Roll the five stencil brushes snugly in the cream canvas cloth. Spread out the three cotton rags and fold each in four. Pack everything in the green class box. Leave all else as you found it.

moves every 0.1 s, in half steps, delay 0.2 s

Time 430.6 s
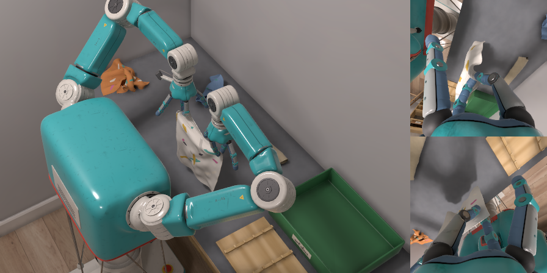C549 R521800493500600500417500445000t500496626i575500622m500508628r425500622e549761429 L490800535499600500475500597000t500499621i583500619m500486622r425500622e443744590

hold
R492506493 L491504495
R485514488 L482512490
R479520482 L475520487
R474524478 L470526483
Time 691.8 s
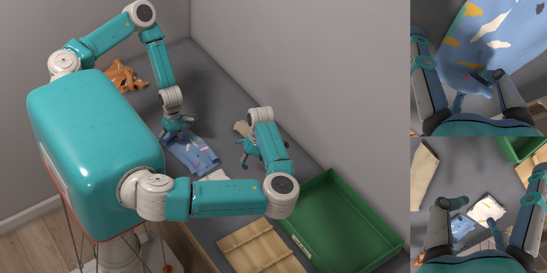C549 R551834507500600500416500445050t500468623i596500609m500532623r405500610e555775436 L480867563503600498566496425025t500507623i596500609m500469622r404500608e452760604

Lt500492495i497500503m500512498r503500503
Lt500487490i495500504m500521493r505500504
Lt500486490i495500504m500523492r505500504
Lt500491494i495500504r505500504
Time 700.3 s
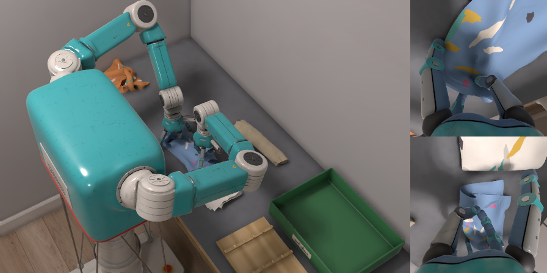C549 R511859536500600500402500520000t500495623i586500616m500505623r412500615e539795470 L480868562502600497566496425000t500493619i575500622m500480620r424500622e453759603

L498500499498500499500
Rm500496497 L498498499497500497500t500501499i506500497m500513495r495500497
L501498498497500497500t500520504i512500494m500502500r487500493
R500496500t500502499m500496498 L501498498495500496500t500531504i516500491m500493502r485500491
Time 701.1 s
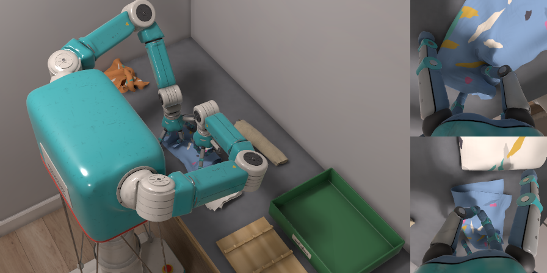C549 R511859536500600500402500520000t500495623i586500616m500505623r414500616e538795470 L481868562507599492565489425030t500523623i591500613m500479621r410500613e450760606

Rt500502498 L501496498490500492500m500489503
L500498500492500493500t500500501m500495502e485502512
L500500500494500494500t500497499i502500499m500504499r501500501
L500500500494500494500t500493498i499500500m500511497r504500504
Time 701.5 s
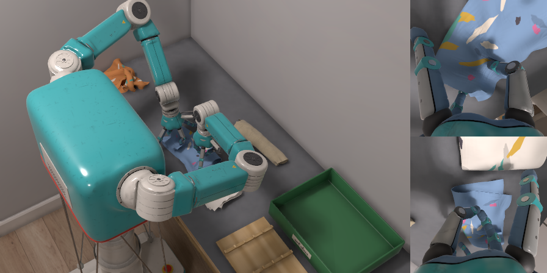C549 R511859536500600500402500520000t500495623i586500616m500505623r414500616e538795470 L481867561512598486565481426042t500529623i594500611m500474622r404500609e447761608

Li496500503r505500504
Li495500504m500507498r505500504
Lt500504502i505500496m500491503r497500497
Li506500495
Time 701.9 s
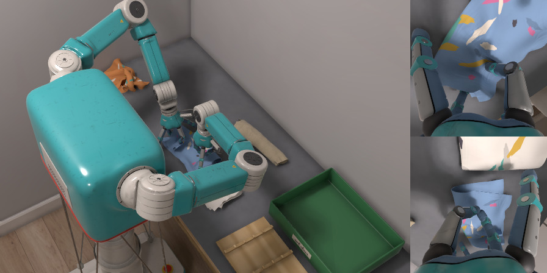C549 R511859536500600500402500520000t500494622i586500616m500505623r414500616e538795470 L482867561516597482564476427029t500523621i592500612m500481620r407500611e444761610

hold
Lm500493502
Lt500501500m500493502
R496498499500504500500 Lm500492502
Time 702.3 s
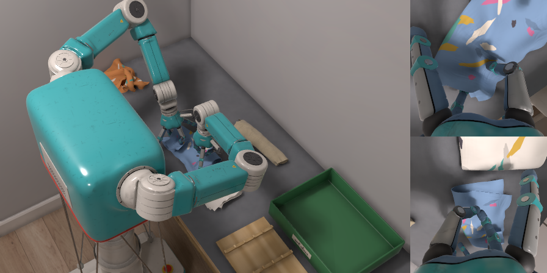C549 R511859536500600500402500520000t500494622i586500616m500505623r414500616e538794470 L482867561516597482564475427036t500527623i595500609m500477622r405500609e444761610

R493502495500514500500 Lm500492502
R488506492500526500500 Lm500491502
R486508491500532500500
R486508493500534500500 Lm500491503
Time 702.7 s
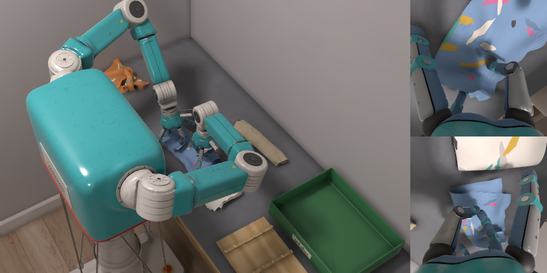C549 R510860535500600500404500527000t500494622i586500616m500505623r414500616e538795470 L482866561516597482564476427038t500527623i596500608m500476622r404500608e444761610

R486508491500534500500 Lm500490503
R486508491500534500500
R486508491500534500500 Lm500490503
R486510493499532502500 Lm500489503
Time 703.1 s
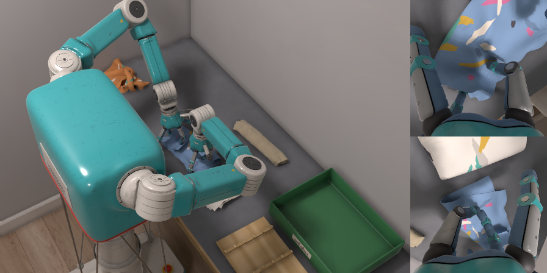C549 R508862533500600500414500551000t500494622i586500616m500505623r414500616e537798469 L482866561516597482564476427039t500527623i596500608m500475622r404500608e444761610

R487516494499524502500
R489518494500516500500 Lm500488503
R493518495
R496512499 Lm500488503
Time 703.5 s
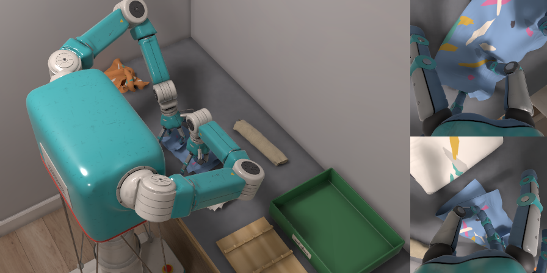C549 R505865532499600500426500567000t500494622i586500616m500505623r414500616e536802468 L482866561516597482564476427040t500527623i596500608m500474622r404500608e444761610

R498506499t500504498m500495497 Lm500487503
Rt500510495m500486491
Rt500516490i497500502m500478484r503500502
R500498500t500516490i495500503m500477483r505500503 Lm500486503
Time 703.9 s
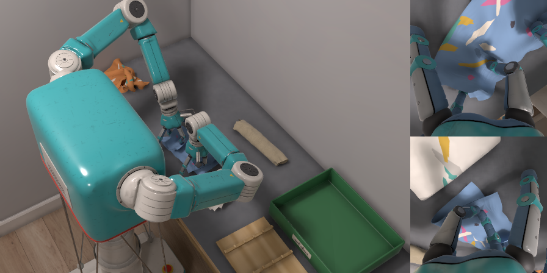C549 R504868532500600500427500569000t500495622i586500616m500504622r414500616e535804468 L482866561516597482564476427040t500527623i596500608m500474623r404500608e444761610

Ri495500503r506500503
Ri495500503r506500503
Rt500516490i496500502m500477483r505500503 Lm500486503
Ri497500502
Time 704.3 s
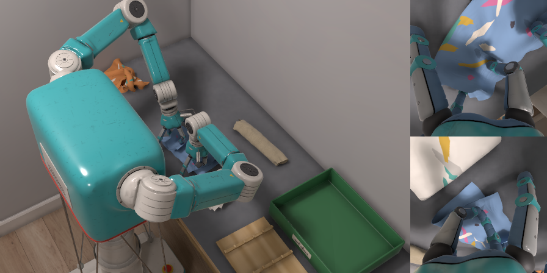C549 R505868532500600500427500569000t500496622i582500619m500504622r419500619e535804468 L482866561516597482564476427041t500527623i596500608m500474623r404500608e444761610

R503498497i497500501r504500502 Lm500485503
R508498494
R509498493
R508496494i498500501
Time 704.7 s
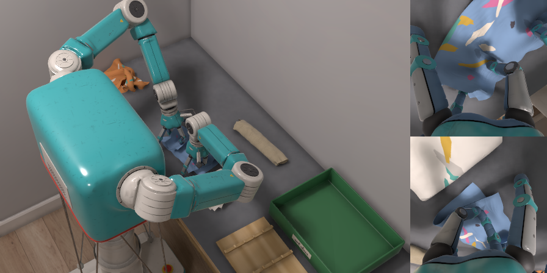C549 R505868531500600500427500569000t500497622i578500621m500504622r423500621e536804467 L482866561516597482564475427041t500527623i596500608m500473623r404500608e444761610

R509496493 Lm500485503
R511498493
R511498493
R508498494
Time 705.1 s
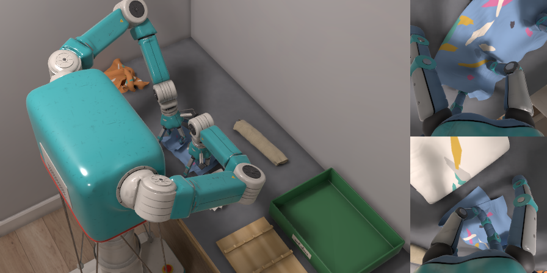C549 R507868530500600500427500569000t500497622i576500622m500504622r424500622e537804466 L482866561516597482564475427041t500527623i596500608m500473623r404500608e444761610

R509498493 Lm500485503
R509498493
R509498493
R508498494
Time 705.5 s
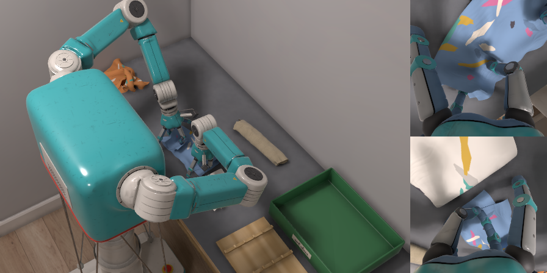C549 R510868528500600500427500569000t500497622i575500622m500504622r424500622e538803463 L482866561516597482564476427041t500527623i596500608m500473623r404500608e444761610

Re506492500
Lm500484503
hold
hold
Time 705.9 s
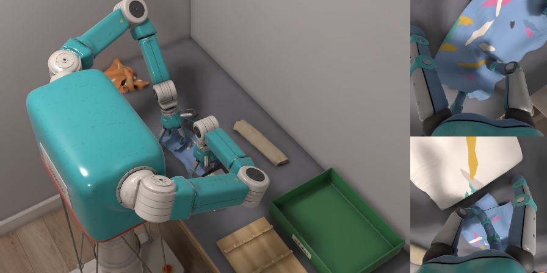C549 R511868527500600500427500569000t500497622i575500622m500504622r424500622e539803462 L482866561516597482564476427041t500527623i596500608m500473623r404500608e444761610

R494492504t500515490i501500500m500477483
R489488507t500509494i506500497m500484490r494500497
R484486509t500498499i512500493m500498497r486500492
R484488509t500491501i517500489m500507501r481500488
R483492511t500492501i514500490m500508501
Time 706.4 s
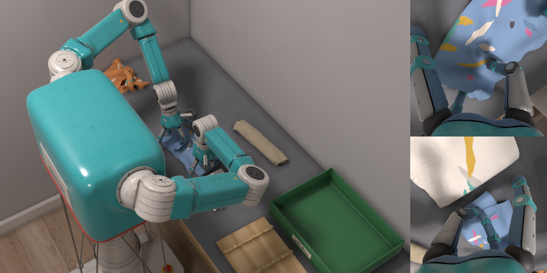C549 R510867528500600500427500569000t500497622i577500622m500505623r423500621e539802464 L482866561516597482564476427042t500527623i596500608m500472623r404500608e444761610

R483496511i510500492
R482498511r496500497
R482500511
R486506510
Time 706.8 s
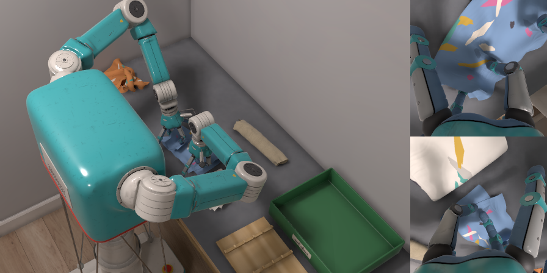C549 R507866530500600500427500569009t500488623i593500611m500511623r406500610e538802466 L482866561516597482564476427042t500527623i596500608m500472623r404500608e444761610

R489510507
R492512504
R497512501
R500508500
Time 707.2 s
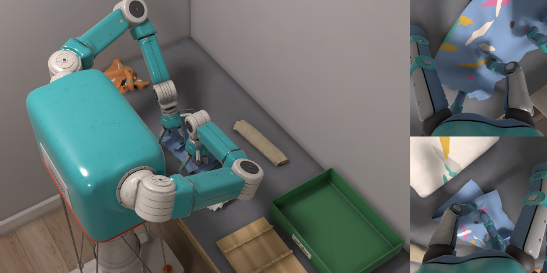C549 R504867532500600500427500569011t500488623i596500609m500512623r404500609e535803469 L482866561516597482564476427042t500527623i596500608m500472623r404500608e444761610

Lm500485503
Rt500499500
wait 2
R503504497t500499501m500501500
R508504496
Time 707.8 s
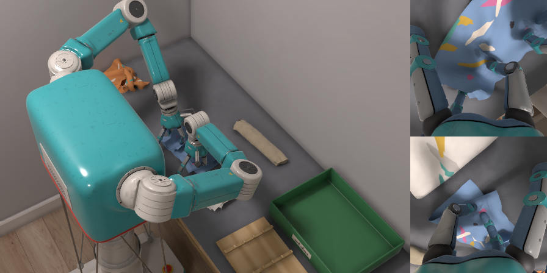C549 R504869533500600500427500569011t500488622i596500608m500512623r404500609e535803469 L482866560516597482564476427042t500528623i596500608m500472623r404500608e444761610

R513504494
R515504493t500497502
R516502491m500499500
R514502490t500496502 Lm500486503
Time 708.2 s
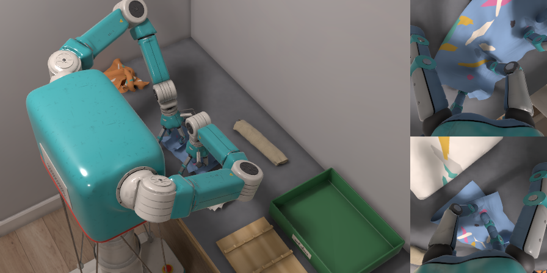C549 R505869532500600501427499568011t500490622i596500608m500514623r404500609e536803468 L482866561516597482564475427042t500527623i596500608m500472623r404500608e444761610

R514504490t500495502
R516502491
R517502489t500494502m500498499
R514502490
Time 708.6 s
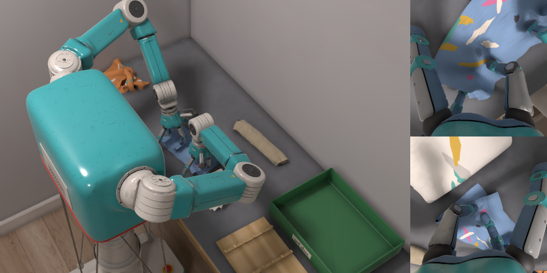C549 R507869531500600501427499568011t500489622i596500608m500514623r404500609e537803466 L482866561516597482564476427042t500528623i596500608m500472623r404500608e444761610

R513502492m500498500
R513502492t500494503
hold
Rt500494503
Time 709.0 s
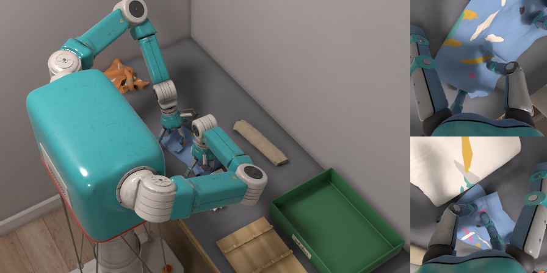C549 R510869529500600501427499568011t500488622i596500608m500513623r404500609e539803464 L482866561516597482564476427042t500528623i596500608m500472623r404500608e444761610

R503502497
Rt500493503
Lt500496500m500497502
L497506501503500503500t500496499i499500501m500505499r501500501
L497506501508500507500t500497500i499500500m500503500r499500500
Rt500493503 L500506500509500510500t500496498i499500501m500506498r501500501
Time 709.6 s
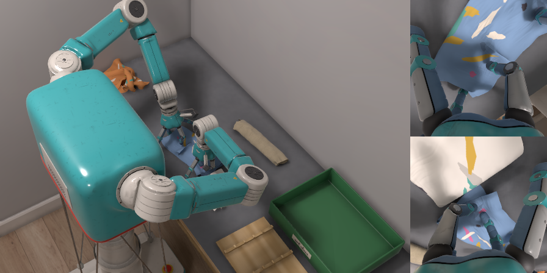C549 R511868529500600501427499569010t500488623i596500608m500512623r404500609e539803464 L482866561516597482564476427039t500526623i596500608m500474623r404500608e444761610

Rm500501500 L501506498509500510500t500491496i496500504m500513495r505500504
L501504498509500510500t500499500i501500499m500501500r501500500
L501502498512500508500t500497500i498500502m500504499r499500499
L503502499512500508500t500505503i502500498m500493504
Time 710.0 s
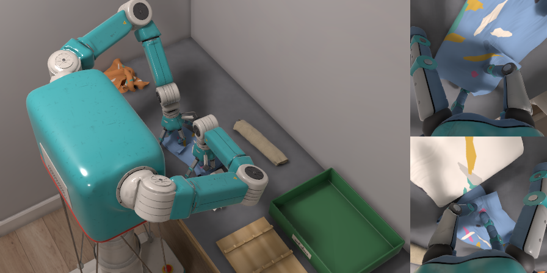C549 R511868529500600501427499569010t500488623i596500608m500512623r404500609e539803464 L481868561509599489565486426022t500519620i594500610m500483620r408500612e449760607

Rt500492503 L501502498510500508500m500492504e525496477
L500502500m500491504
L499502502501500503500t500503501i503500497m500490504r497500497
Lt500504501i502500498m500489504
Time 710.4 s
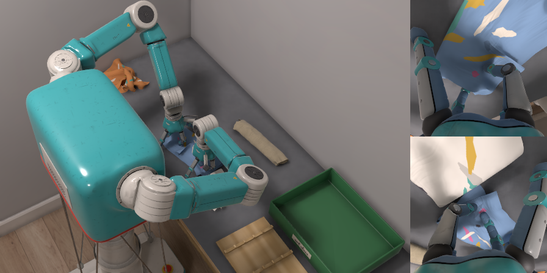C549 R511868529500600501427499569011t500488623i596500608m500512623r404500609e539803464 L481868561503600497566495425026t500521622i594500611m500482621r408500613e454759602

Lt500504501m500488504
Rt500493503 Lt500498501i503500497m500496504r495500496
L501504498t500496500m500500502
L504504495t500495500m500501502
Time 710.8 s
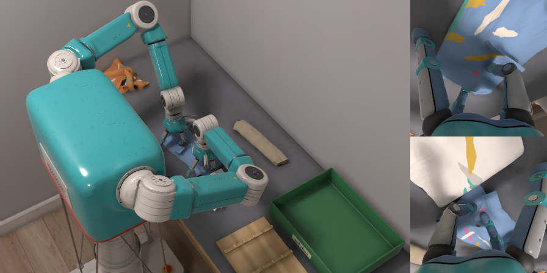C549 R511868529500600501427499569012t500487623i596500608m500512623r404500609e539803464 L482868561503600497566496425028t500523623i593500612m500481621r409500613e454759602

L505506493t500494500
L507506492t500495500m500499501
L508506490t500495500
L508506490t500494500
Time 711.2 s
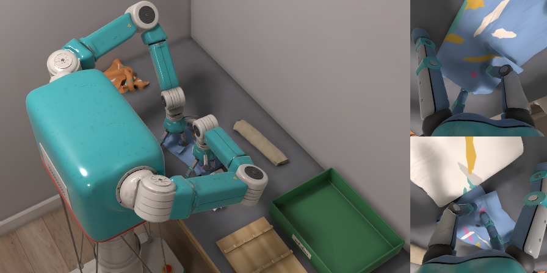C549 R511868529500600501427500569012t500487623i596500608m500512623r404500609e539803464 L482867561502600498566497425023t500517623i593500611m500481623r404500609e455759601

L508506490t500495500m500500501
L508506490t500495500m500500501
L508506488t500494500
Rt500493504 L508508488t500494500m500501500
